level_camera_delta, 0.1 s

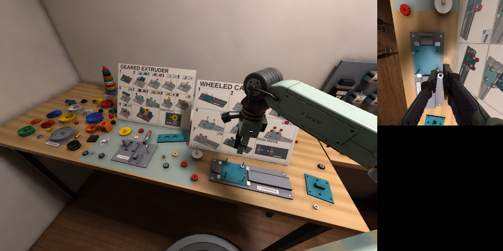R 187 406 349, 1 100 1, 23 -1 97, 11. Base. Camera 522, 0 65 76, 100 0 0

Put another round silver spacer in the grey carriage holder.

R468524499500501501496 B500500500
